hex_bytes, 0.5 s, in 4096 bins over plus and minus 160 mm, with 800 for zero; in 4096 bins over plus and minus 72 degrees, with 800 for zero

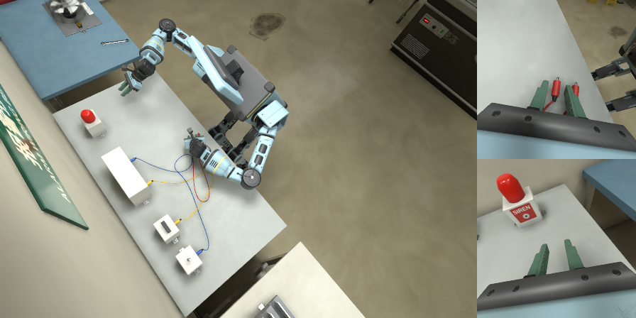R -491 1257 968, -70 61 -36, -47 -1 88, 32. L -85 1349 757, -19 67 71, 97 0 26, 32. Base. Camera 2186, 12 90 42, 99 -13 0

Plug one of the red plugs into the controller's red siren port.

800800800800800800B677FD800804800800800FFF800800800
